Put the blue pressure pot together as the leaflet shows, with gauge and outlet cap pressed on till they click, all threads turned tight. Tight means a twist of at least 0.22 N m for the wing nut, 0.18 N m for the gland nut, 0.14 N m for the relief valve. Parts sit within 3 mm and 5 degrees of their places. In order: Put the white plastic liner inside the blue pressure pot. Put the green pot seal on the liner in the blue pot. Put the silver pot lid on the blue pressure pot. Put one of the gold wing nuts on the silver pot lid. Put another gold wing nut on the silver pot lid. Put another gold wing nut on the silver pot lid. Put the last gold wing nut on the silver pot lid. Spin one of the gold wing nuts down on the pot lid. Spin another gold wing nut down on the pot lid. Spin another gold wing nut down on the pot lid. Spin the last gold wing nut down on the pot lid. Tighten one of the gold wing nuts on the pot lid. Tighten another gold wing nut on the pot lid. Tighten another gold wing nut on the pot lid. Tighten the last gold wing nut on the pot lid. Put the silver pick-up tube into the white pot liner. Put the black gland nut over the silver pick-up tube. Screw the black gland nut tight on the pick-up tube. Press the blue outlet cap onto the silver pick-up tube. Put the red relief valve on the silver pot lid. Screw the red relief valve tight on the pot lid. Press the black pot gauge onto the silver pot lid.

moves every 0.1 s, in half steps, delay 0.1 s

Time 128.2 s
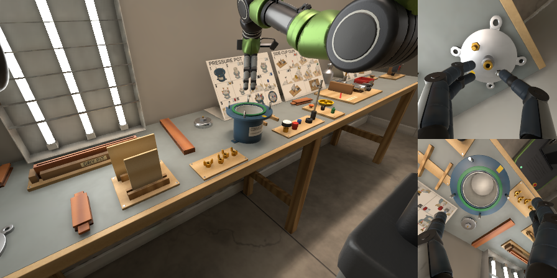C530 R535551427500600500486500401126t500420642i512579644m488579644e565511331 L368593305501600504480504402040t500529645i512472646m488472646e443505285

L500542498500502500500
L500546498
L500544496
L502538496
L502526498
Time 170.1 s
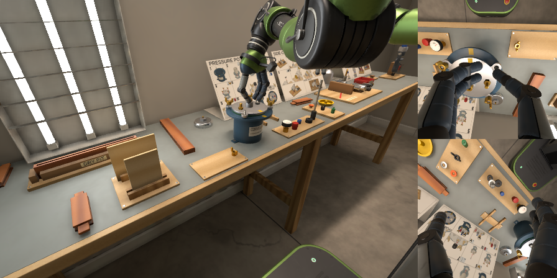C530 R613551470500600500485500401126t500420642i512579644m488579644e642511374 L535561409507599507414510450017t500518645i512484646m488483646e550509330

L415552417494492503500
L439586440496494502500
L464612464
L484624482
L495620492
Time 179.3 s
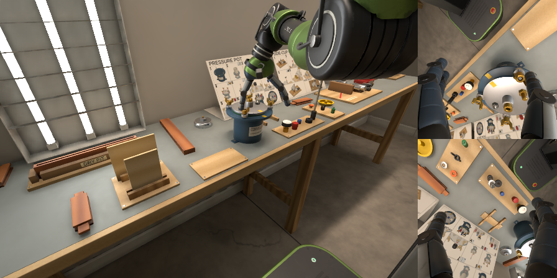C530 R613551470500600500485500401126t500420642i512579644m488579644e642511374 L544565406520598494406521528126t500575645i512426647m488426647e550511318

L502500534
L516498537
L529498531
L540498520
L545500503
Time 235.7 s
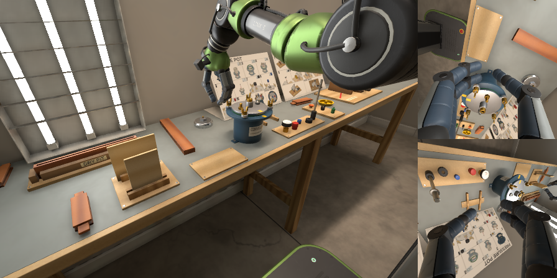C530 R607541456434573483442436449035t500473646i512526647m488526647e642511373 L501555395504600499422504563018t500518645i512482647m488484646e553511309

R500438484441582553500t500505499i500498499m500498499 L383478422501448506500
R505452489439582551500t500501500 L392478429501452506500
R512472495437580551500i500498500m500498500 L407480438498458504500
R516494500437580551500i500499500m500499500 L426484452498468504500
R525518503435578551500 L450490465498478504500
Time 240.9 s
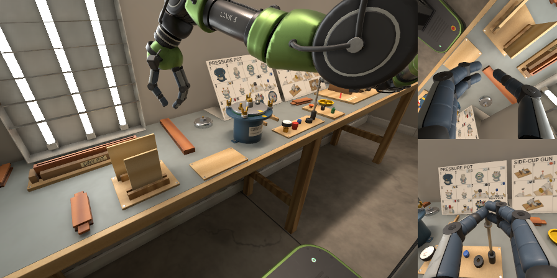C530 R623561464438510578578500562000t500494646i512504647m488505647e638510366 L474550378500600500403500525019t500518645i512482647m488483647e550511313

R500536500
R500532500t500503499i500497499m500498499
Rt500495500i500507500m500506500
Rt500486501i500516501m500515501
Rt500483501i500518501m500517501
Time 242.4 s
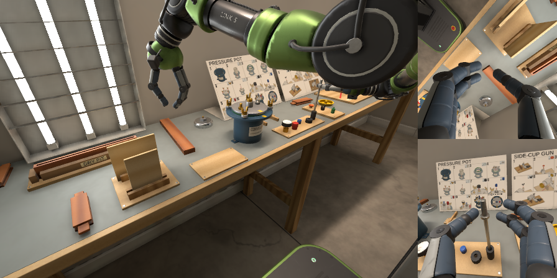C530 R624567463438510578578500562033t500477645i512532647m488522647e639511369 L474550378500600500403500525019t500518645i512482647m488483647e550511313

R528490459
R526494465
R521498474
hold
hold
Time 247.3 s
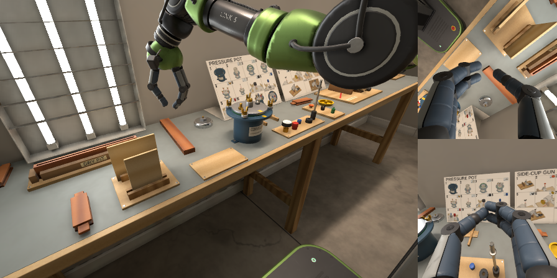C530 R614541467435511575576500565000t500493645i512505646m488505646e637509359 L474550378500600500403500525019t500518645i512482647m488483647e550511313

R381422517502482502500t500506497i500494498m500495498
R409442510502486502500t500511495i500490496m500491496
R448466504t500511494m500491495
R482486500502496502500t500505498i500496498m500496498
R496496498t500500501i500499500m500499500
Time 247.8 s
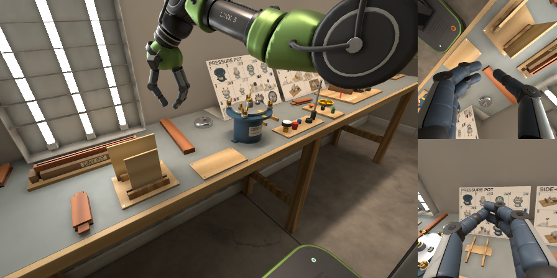C530 R595529470428510569569499572000t500496644i512502646m488502645e641510359 L474550378500600500403500525019t500518645i512482647m488483647e550511313

Rt500500501m500500501
Rt500501500m500499500
R512506495500502500500t500500499i500500499m500501499
R529520487500504500500t500493500i500508500m500508500
R552538476500506500500t500485500i500516500m500515500
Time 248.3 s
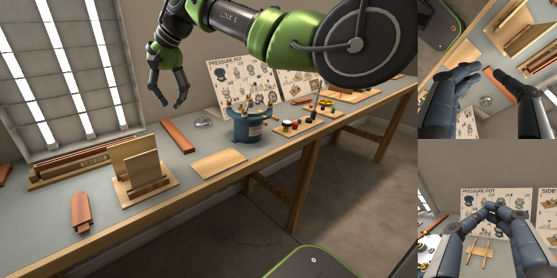C530 R595529470428509569569499573000t500495645i512503647m488504646e641510359 L474550378500600500403500525019t500518645i512482647m488483647e550511313

R573556466498508500500t500483501i500518501m500517501
R588568458498510500500i500513500
R598578453498512500500i500507500
R604582453500512500500
R605584451500514498500
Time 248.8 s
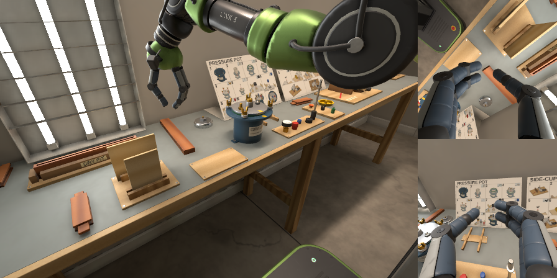C530 R610541463432510573573500568026t500477645i512521647m488521647e636509356 L474550378500600500403500525019t500518645i512482647m488483647e550511313

R594584458498512498500
R573586468498510500500
R546584481
R523576491
R508556499
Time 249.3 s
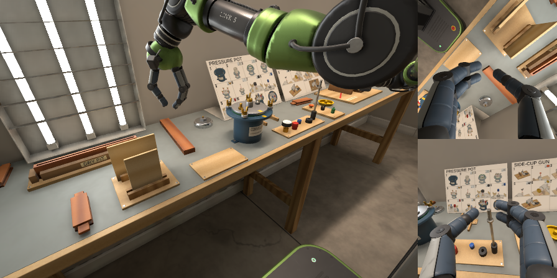C530 R628561455438510578578500563028t500477646i512522647m488522647e634510364 L474550378500600500403500525019t500518645i512482647m488483647e550511313

hold
R500512500
hold
hold
hold
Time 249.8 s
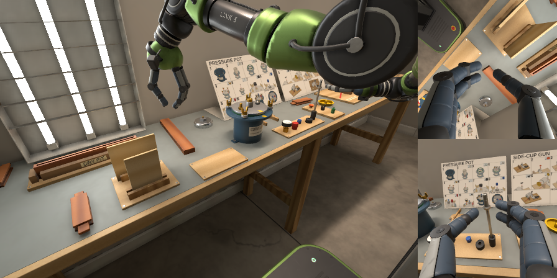C530 R628566455438510578578500563028t500477646i512522647m488522647e636510366 L474550378500600500403500525019t500518645i512482647m488483647e550511313

R489502513t500502500i500499500m500498500
R475504529500502498500t500506498i500496499m500495498
R466504540t500502499i500498499m500498499
R466504540t500506498i500495498m500495498
R477504529t500500501i500499500m500499500
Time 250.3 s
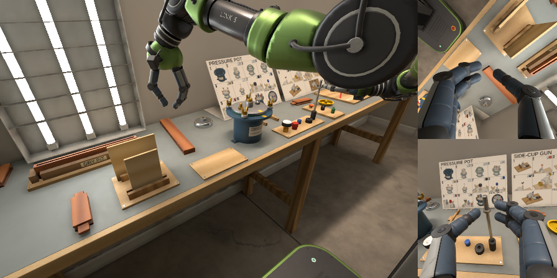C530 R625567459438511578578500562021t500481644i512520646m488519646e637510367 L474550378500600500403500525019t500518645i512482647m488483647e550511313

R486502516t500505499i500497499m500496499
Rt500508497i500494498m500493498
Rt500498501i500501501m500502501
hold
Rt500493503m500505502
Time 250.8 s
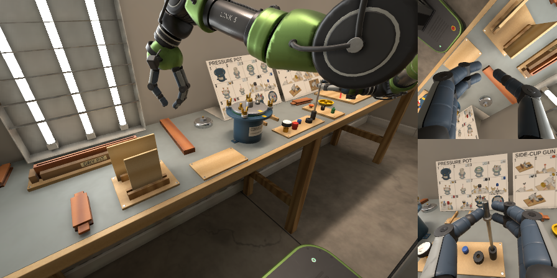C530 R621567464439511578579500562014t500484644i512516645m488516645e639511368 L474550378500600500403500525019t500518645i512482647m488483647e550511313

Rt500497501
hold
hold
R500500500
R498500502t500505500i500496500m500495500
hold
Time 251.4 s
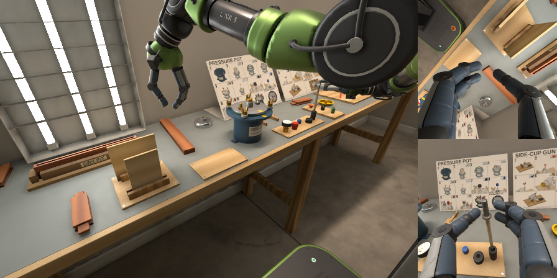C530 R621567464439511578579500562022t500480646i512519646m488519647e639511368 L474550378500600500403500525019t500518645i512482647m488483647e550511313

Rt500505500i500496500m500495500
Rt500505500i500496500m500494500
R502498498t500505500i500496500m500495500
Rt500501500i500496500m500499500
Ri500496500
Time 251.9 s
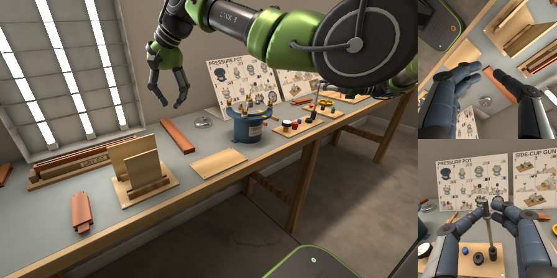C530 R621568464439511578579500562010t500486646i512513646m488514647e639511369 L474550378500600500403500525019t500518645i512482647m488483647e550511313

Ri500496500
Ri500495500
Ri500498500
Rt500506498i500497499m500495498
Rt500511496i500494497m500491497
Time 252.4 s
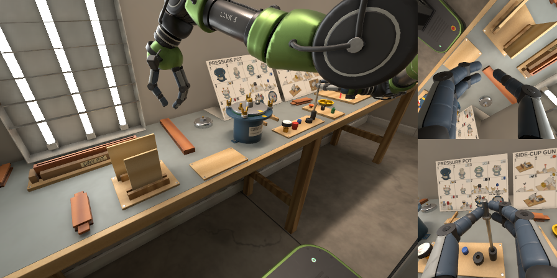C530 R621567464439511578579500562009t500485646i512509647m488514647e639511369 L474550378500600500403500525019t500518645i512482647m488483647e550511313

Rt500515494i500491496m500489496
Ri500491496
Ri500490496m500489496
hold
hold
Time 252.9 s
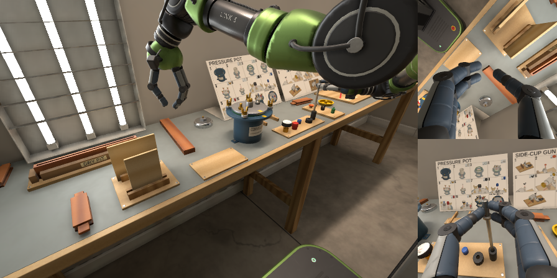C530 R621567464439511578579500562006t500488645i512509647m488513647e639511369 L474550378500600500403500525019t500518645i512482647m488483647e550511313

R502494498
R500488498
R500478498
R500470498
R500466496
R502470496
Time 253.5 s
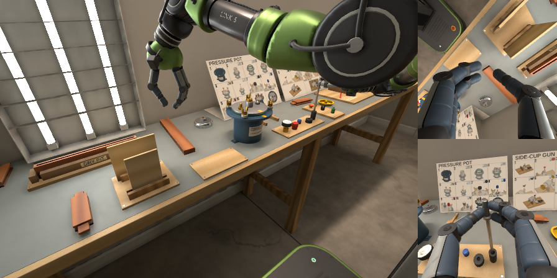C530 R621564464439511578579500562006t500488645i512509647m488513647e638511367 L474550378500600500403500525019t500518645i512482647m488483647e550511313

R502480498
hold
hold
hold
R500478498
R500456498
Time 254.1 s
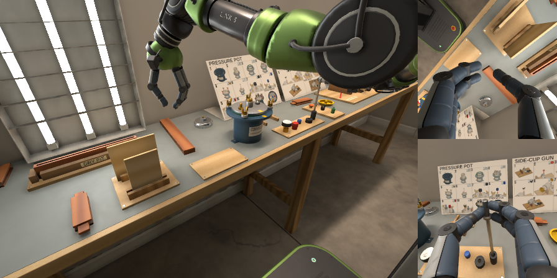C530 R621561464439511578579500562006t500488645i512509647m488513647e637510365 L474550378500600500403500525019t500518645i512482647m488483647e550511313

R500436498
R496424498
R472418503500494502500
R443414510500490502500
R413416517500486502500
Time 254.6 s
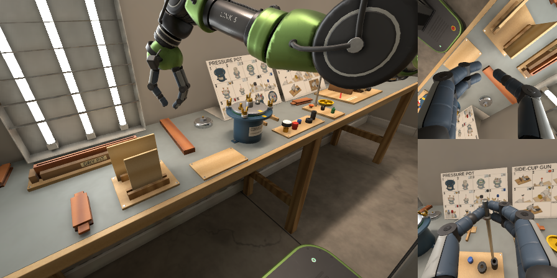C530 R618547465437511577578500563006t500488645i512509647m488513647e635509359 L474550378500600500403500525019t500518645i512482647m488483647e550511313

R396418521500482500500
R386422520500480502500t500512495i500489495
R381426515502480502500
R377434499500476502500
R375442479500474502500
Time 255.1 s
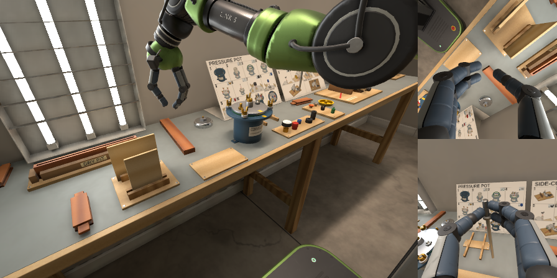C530 R596531469428511569569500572006t500488645i512509647m488512647e641510359 L474550378500600500403500525019t500518645i512482647m488483647e550511313

R377456457500470500500
R381470436500470500500
R385480422500468500500
R388486413500468502500
R390486411500466502500
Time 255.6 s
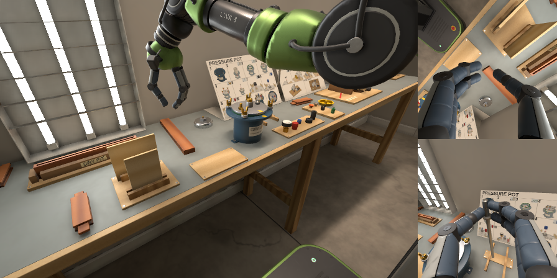C530 R570523458416512553553501585006t500488645i512509646m488512647e646510360 L474550378500600500403500525019t500518645i512482647m488483647e550511313

R392488411500466500500
R397490417500468500500
R405492424498472500500
R423494438498476500500
R443494452500482500500
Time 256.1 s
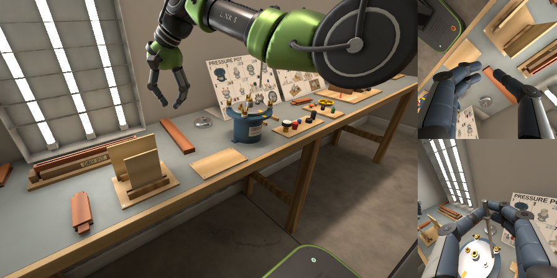C530 R547521441406512533534502594006t500488645i512509646m488512647e648510364 L474550378500600500403500525019t500518645i512482647m488483647e550511313

R467496469500488500500
hold
hold
hold
hold
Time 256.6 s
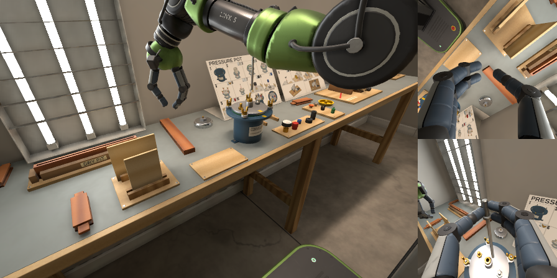C530 R541520436404512527527502596006t500488645i512509646m488512647e648510366 L474550378500600500403500525019t500518645i512482647m488483647e550511313

R499504488500500502500
R498508478502500504500
R497514472503500506500
R499518474
R500524482500500504500
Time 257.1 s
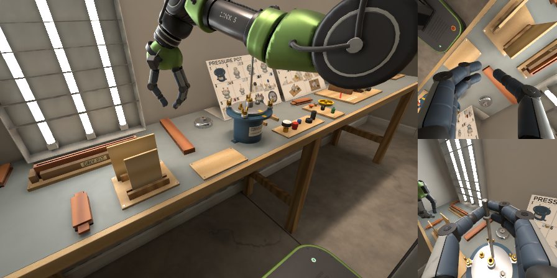C530 R541522433404510527527502596006t500488645i512509646m488512647e649510365 L474550378500600500403500525019t500518645i512482647m488483647e550511313

R501524490
R502524496
R502522500
R502520500
R502520498
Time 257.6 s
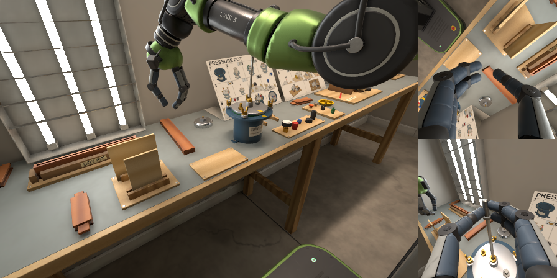C530 R541528431404508527527502596006t500488645i512509646m488512647e649510365 L474550378500600500403500525019t500518645i512482647m488483647e550511313

hold
R502506498
hold
hold
R502516500
R502532498500500498500
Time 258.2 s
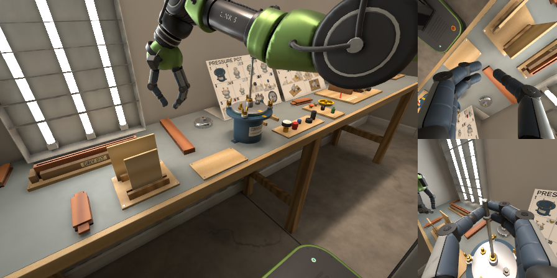C530 R541529431404508527527502596006t500488645i512509646m488512647e649510365 L474550378500600500403500525019t500518645i512482647m488483647e550511313

R502544498
R502550498
R502562498
R502572498
R502582500
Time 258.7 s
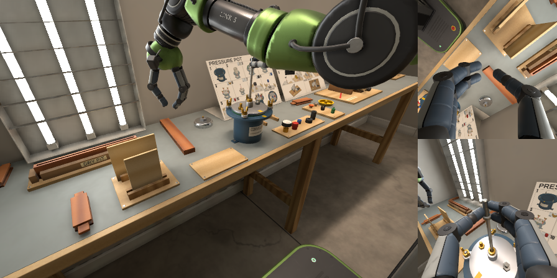C530 R541538431404509527527502596006t500488645i512509646m488512647e648510366 L474550378500600500403500525019t500518645i512482647m488483647e550511313

R502586500
R502588498
R502586498
R502576498i500488494
R502560498
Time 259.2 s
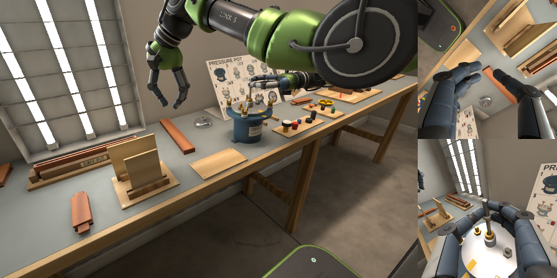C530 R541557431404509527527502596006t500488645i512509646m488512647e644511372 L474550378500600500403500525019t500518645i512482647m488483647e550511313

R502536498
hold
hold
hold
hold
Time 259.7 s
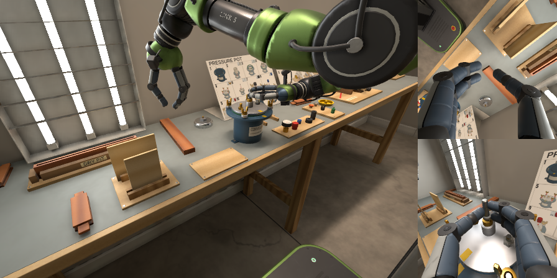C530 R541565431404509527527502596006t500487645i512508646m488512647e641511376 L474550378500600500403500525019t500518645i512482647m488483647e551511313

Rt500506498i500494498m500495498
R502498500t500499500i500499500m500499500
R502496500t500499500i500502500m500502500
R504494498t500498500i500503500m500503500
R519486494t500497500i500504500m500504500
R535478488t500492500i500510500m500507500
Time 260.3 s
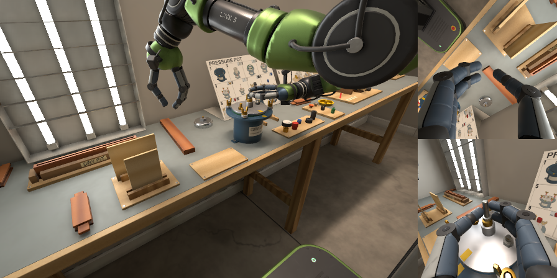C530 R541564431404509527527502596011t500485646i512511647m488515647e642511375 L474550378500600500403500525019t500518645i512482647m488483647e550511313

R545474485i500510500m500507500
R545474487t500498500i500505500m500502500
R533480492508500499500t500493500i500509500m500507500
R520488498518500498500t500492500i500509500m500508500
R509490505534498496500i500508500
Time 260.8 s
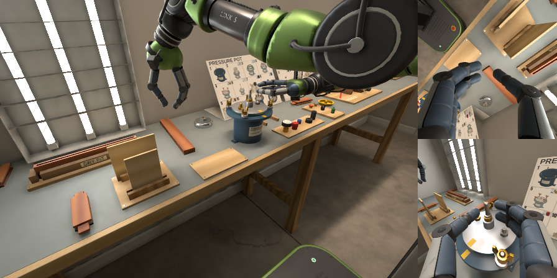C530 R549559429404509527527498596032t500475646i512524647m488524647e646511368 L474550377500600500403500525019t500518645i512482647m488483647e550511313

R507490509548496493500
R509482511567492489500
R511472511583486487500
R515464508593480484500
R517460508597476484500
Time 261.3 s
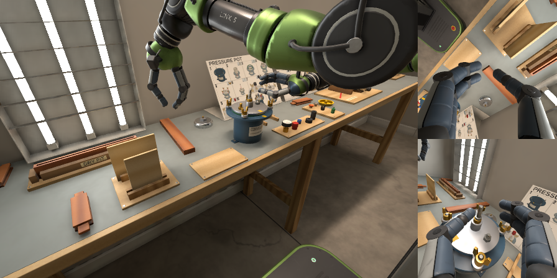C530 R550556431403504524520457588040t500471646i512528647m488528647e647510366 L474550378500600500403500525019t500518645i512482647m488483647e550511313

R521464504597472482500
R523468504596468480500
R526478503594462478500
R532490503592458476500
R538506502590454472500
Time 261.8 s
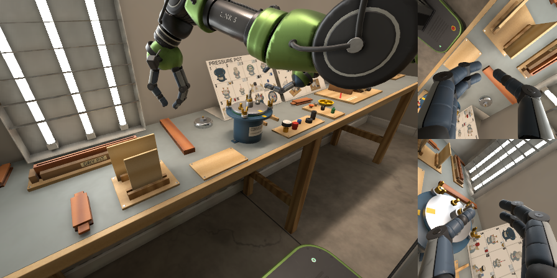C530 R555550432400508505495409540040t500470646i512528647m488528647e649510362 L474550378500600500403500525019t500518645i512482647m488483647e550511313

R545522503587450471500
R553542508585446467500
R562560514583444465500
R570578519580440461500
R579590526578438457500
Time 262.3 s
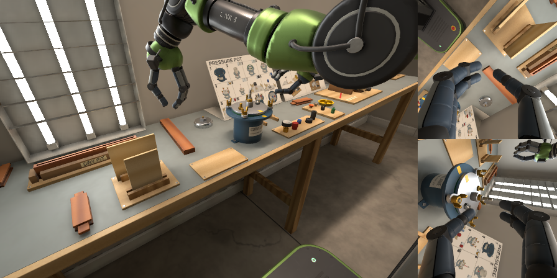C530 R565558433409535480471408473040t500470646i512528647m488528647e648510362 L474550378500600500403500525019t500518645i512482647m488483647e550511313

R588600533573436452500
R597604540571436448500
R604602549566434443500
R611598557564432441500
R618586566559432435500
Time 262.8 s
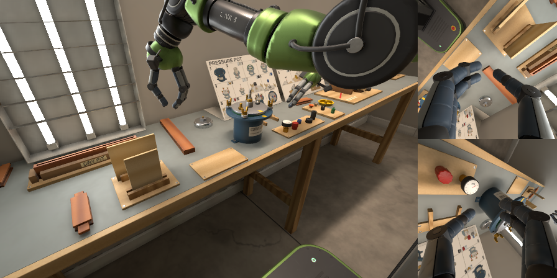C530 R588582443446580473473454416040t500470646i512528647m488528647e646510365 L474550378500600500403500525019t500518645i512482647m488483647e550511313

R620572570557434434500
R610548569548440439500
R595528560538450446500
R569512545528464459500
R545506529521476470500
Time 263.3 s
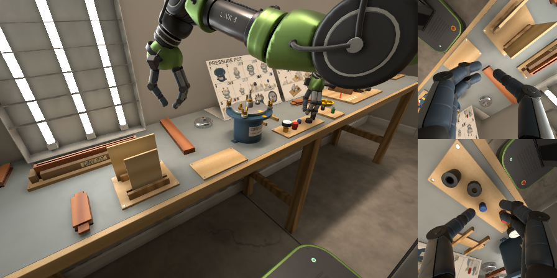C530 R609592455490599488499488401040t500470646i512528647m488528647e645511367 L474550378500600500403500525019t500518645i512482647m488483647e550511313

R524502516
hold
R504498502502498498500
hold
hold
hold
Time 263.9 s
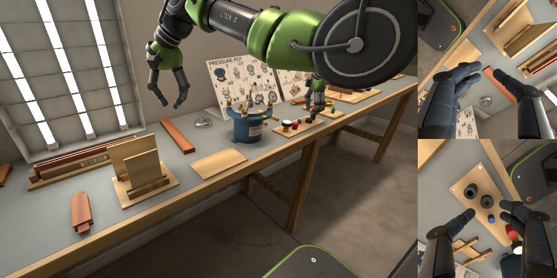C530 R614593459501600495506495400040t500470646i512528647m488528647e645511367 L474550378500600500403500525019t500518645i512482647m488483647e550511313

R500522498
R500544498
R500560496
R498558498
R500542498
R500524498t500505500i500496500m500495500
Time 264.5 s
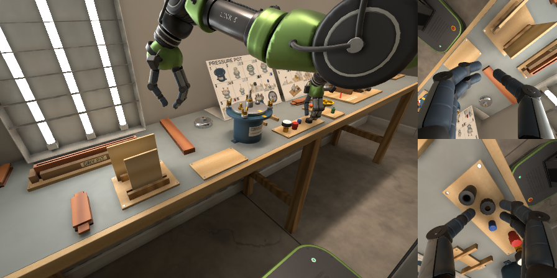C530 R613602458501600494506494400040t500470646i512528647m488528647e643511371 L474550378500600500403500525019t500518645i512482647m488483647e550511313

Rt500506500i500495500m500494500
R500504500t500506500i500495500
Rt500506500i500495500m500494500
R502502500t500506500i500495500m500494500
R502502498t500506500i500495500m500494500
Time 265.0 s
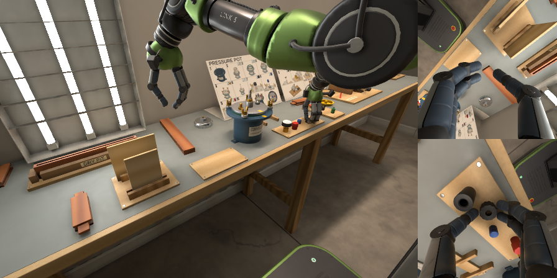C530 R613604459500600495506495400028t500477646i512523647m488523647e643511372 L474550378500600500403500525019t500518645i512482647m488483647e550511313

Rt500501500i500495500m500497500
Rt500504498i500497499m500497498
Rt500509496i500494498m500493497
Rt500515494i500491496m500490496
hold
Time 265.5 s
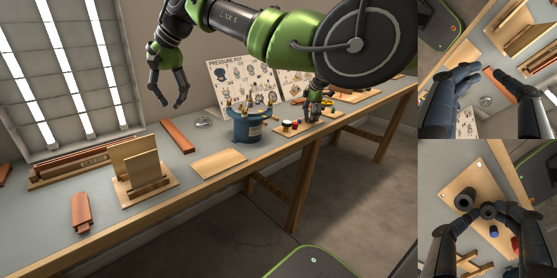C530 R613605459500600495506495400022t500480645i512520647m488519647e643511372 L474550378500600500403500525019t500518645i512482647m488483647e550511313

R502488498i500491497
R502468498t500512496i500490497
R500442498m500490497
R500420500
R500398498
